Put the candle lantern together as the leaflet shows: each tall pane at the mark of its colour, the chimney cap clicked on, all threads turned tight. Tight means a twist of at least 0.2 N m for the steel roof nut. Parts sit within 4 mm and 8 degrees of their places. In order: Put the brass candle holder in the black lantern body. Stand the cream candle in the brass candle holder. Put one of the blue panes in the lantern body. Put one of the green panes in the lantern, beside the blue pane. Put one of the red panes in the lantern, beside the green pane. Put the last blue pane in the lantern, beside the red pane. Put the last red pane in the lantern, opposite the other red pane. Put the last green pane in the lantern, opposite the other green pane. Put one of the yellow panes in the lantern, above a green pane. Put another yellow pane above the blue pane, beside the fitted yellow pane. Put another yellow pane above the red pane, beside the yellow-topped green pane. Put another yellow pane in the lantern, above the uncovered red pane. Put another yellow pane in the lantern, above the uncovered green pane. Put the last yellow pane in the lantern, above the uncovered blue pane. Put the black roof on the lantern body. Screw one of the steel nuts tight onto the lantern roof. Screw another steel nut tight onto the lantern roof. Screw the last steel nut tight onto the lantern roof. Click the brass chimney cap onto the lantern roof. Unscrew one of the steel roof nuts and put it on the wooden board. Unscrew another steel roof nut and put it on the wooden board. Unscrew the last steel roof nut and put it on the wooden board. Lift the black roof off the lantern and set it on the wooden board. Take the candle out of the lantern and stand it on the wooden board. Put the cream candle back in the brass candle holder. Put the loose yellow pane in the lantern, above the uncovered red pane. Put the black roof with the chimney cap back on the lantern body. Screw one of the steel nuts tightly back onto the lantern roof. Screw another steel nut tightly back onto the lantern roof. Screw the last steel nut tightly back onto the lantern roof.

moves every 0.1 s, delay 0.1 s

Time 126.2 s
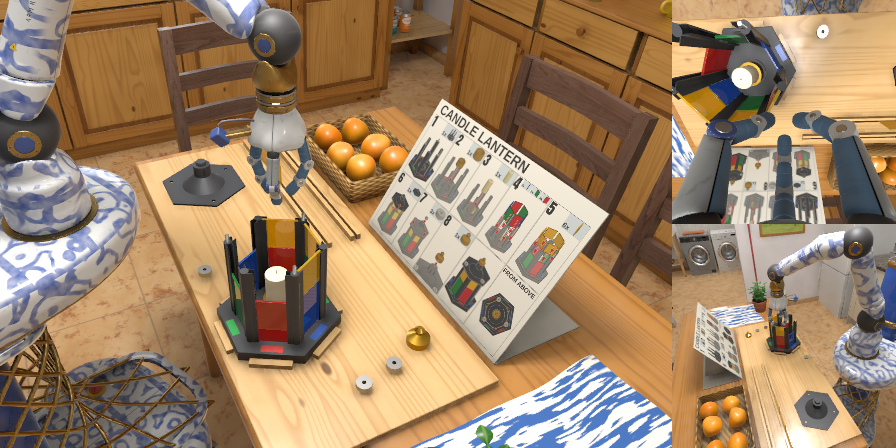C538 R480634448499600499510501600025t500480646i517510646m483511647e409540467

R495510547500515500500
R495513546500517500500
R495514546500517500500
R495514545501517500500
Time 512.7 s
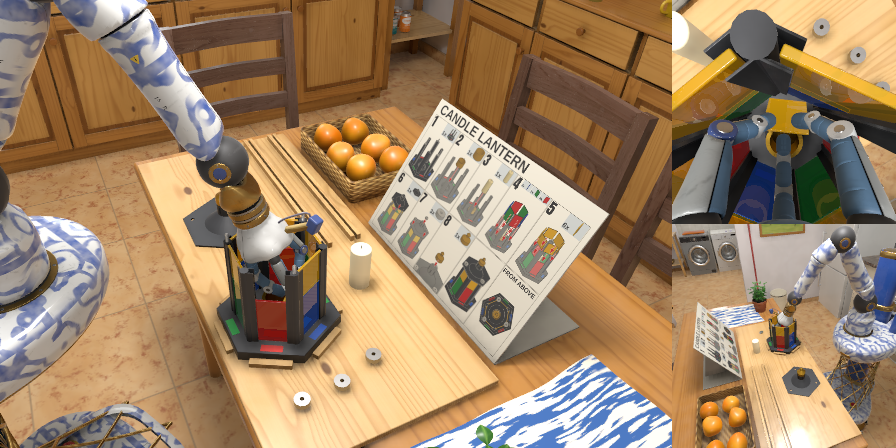C538 R486669424537593496441520422022t500481646i516509646m483509646e415545427

R501505500
R500505500
R500505500
hold
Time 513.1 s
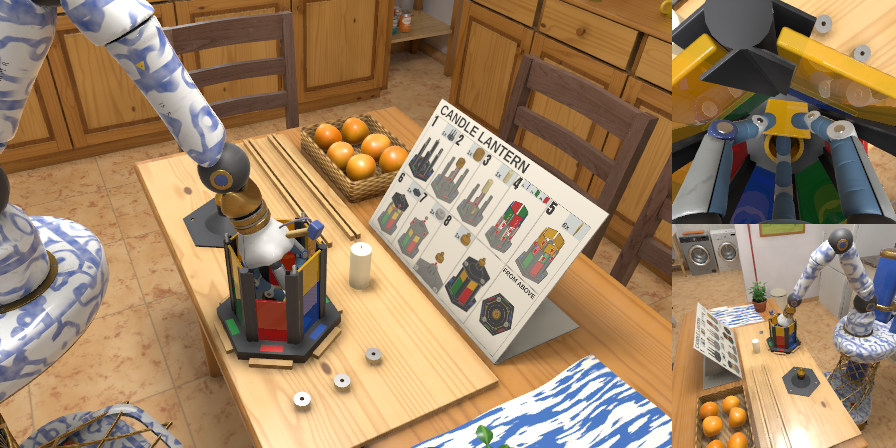C538 R486672424537593496441520422022t500481646i516509646m483509646e417547427

hold
hold
Rt500503500i497498500m503499500
Rt500504500i496498500m504498500
hold
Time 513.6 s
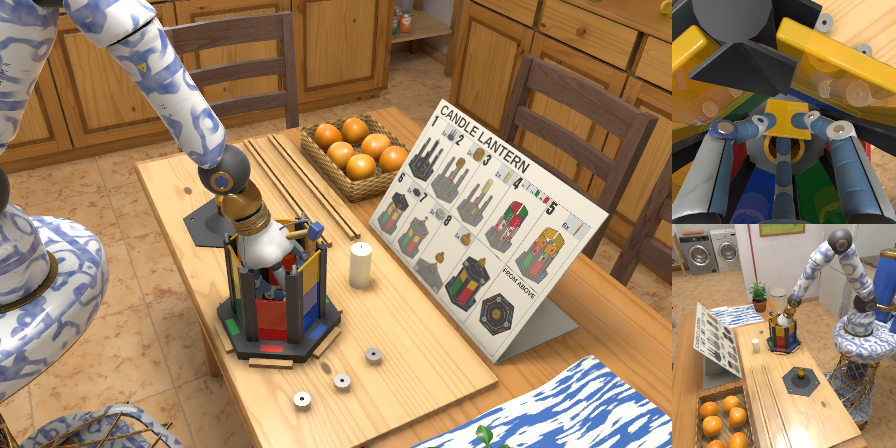C538 R486672424537593496441520422019t500482646i515509646m484509646e417547427

Rt500504500i496498500m504498500
Rt500504500i496498500m504498500
Rt500504500i496498500m504498500
Rt500504500i496497500m500501500
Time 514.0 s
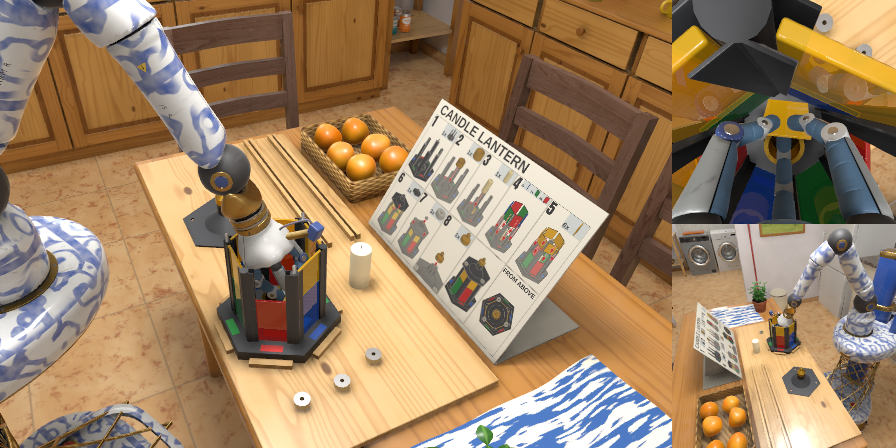C538 R486672424537593496441520422010t500487646i510506647m488507647e417547427

Rt500505500i496497500m499500500
Rt500505500i501500500
Rt500505500i501501500
R500500500t500506500
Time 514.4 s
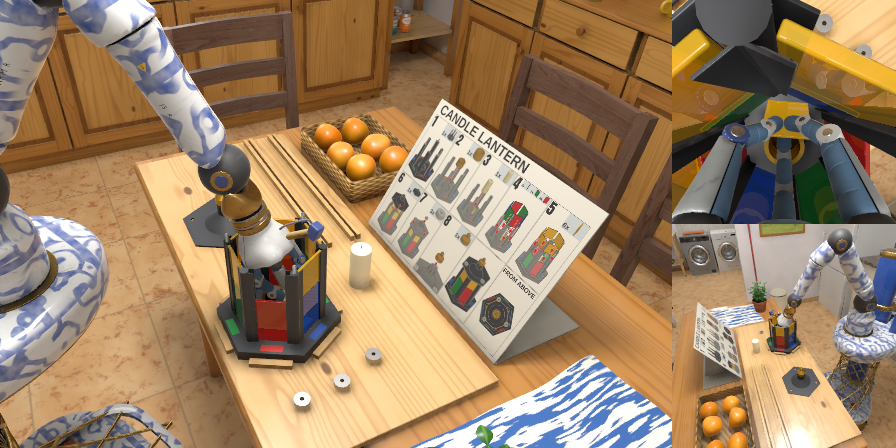C538 R486672424537593496441521422007t500491647i509504647m487507647e417547427

Rt500508495i488494494m511493494
Rt500518487i475486482m524486483
Rt500526479i466481469m534480470
Rt500523483i470484473m531482474
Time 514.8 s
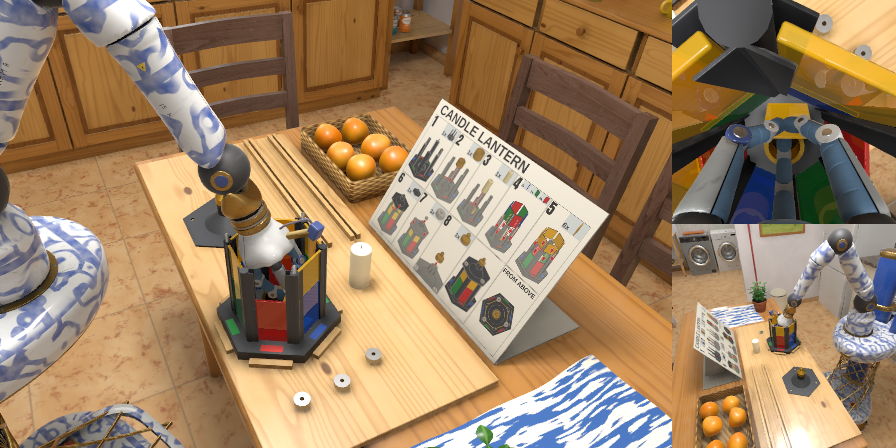C538 R486672424537593496441521422001t500494645i506502645m489506646e417547427

Rt500524482i468483471m532481472
R500501500t500524482i468483470
R501500500
R501498500
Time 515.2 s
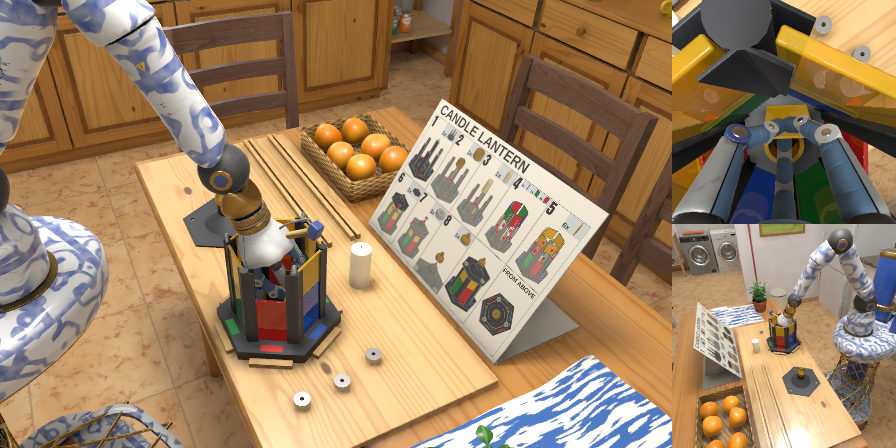C538 R486671424538593496441521422000t500494645i506502645m491506645e417547427

R501497500
R501496500i469484472m530482474
R500494500t500519488i474487480m524485482
R500494500t500517489i476488482m522486484
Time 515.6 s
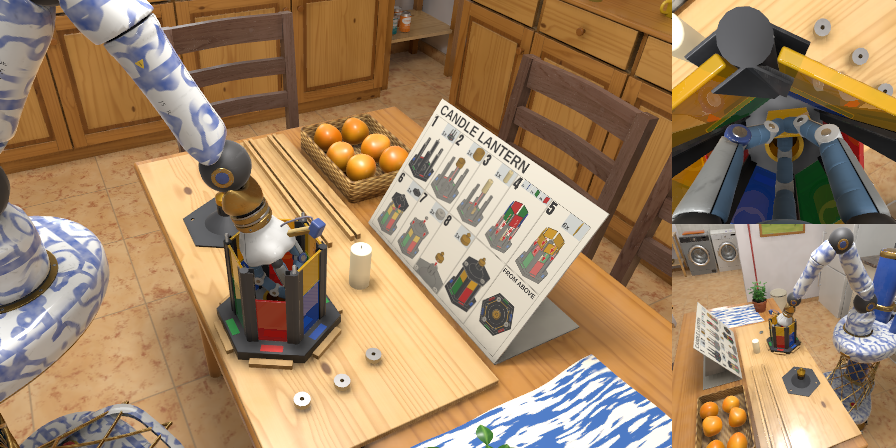C538 R487670424537593496441520422000t500494645i506502645m492506645e416546427

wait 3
R500499500
hold
hold
R499495500
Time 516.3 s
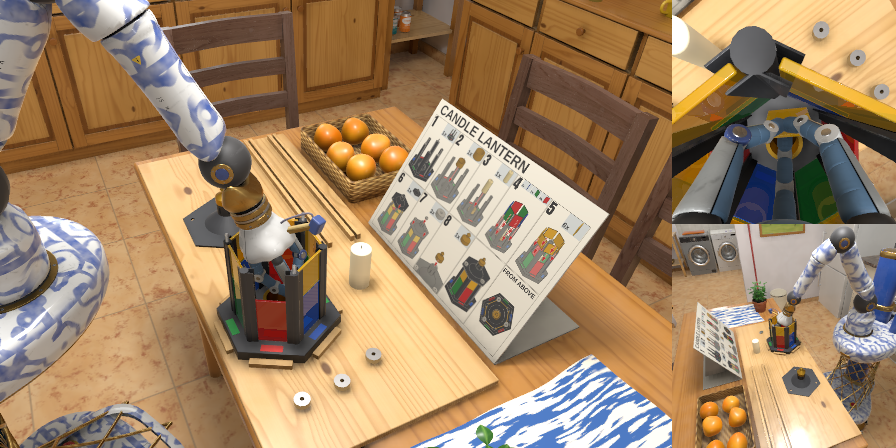C538 R487669424537593496441520422000t500494645i506502645m491506645e415546427

R498488501
R497479501
R498471501
R498462501
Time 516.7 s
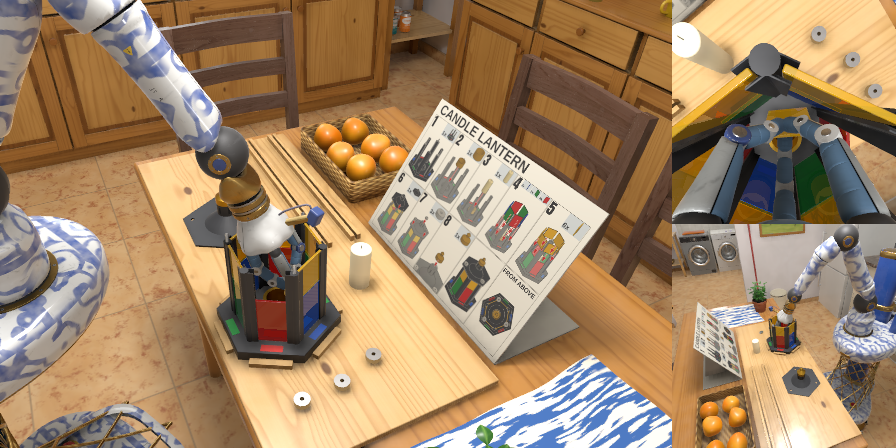C538 R486663424537593496441521422000t500494645i506502645m491506645e411543427

R499454501t500520486i473486478m525484480
R500449500t500523484i470485474m528482476
R501447501499500501500t500525481i468483470m530481472
R502447505499499501500m530481473
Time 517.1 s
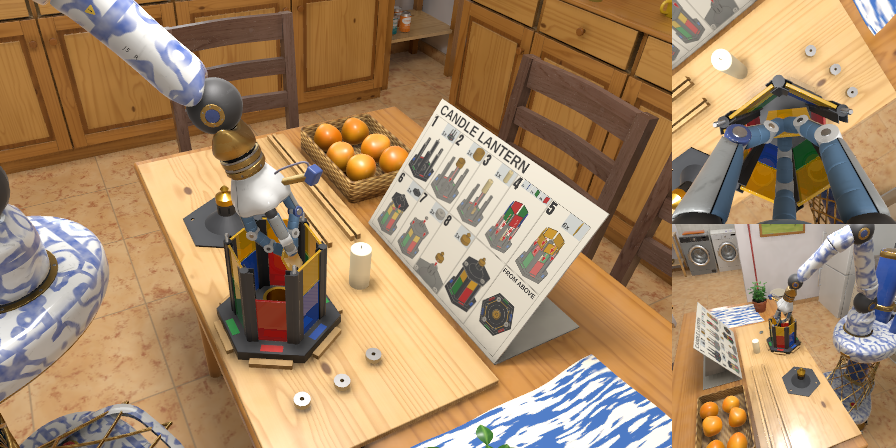C538 R485644424538593496441521422000t500494645i506502645m492506645e397537423

R504451512499497502500t500525482
R507466527499495504500
R510483542498492507500
R511494548497490508500
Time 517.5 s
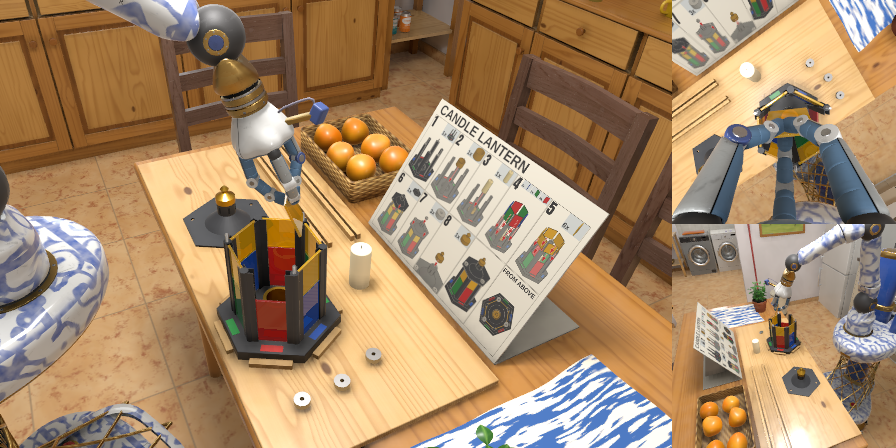C538 R486624430535594497444518419000t500494645i506502645m492506645e390535421

R511500547498490508500e526510518
R510504547499489508500t500523484i470485474m527482477
R510508545499489509500t500523483i469484472m528482475
R509518542500489509500t500523484i470485474m527482477
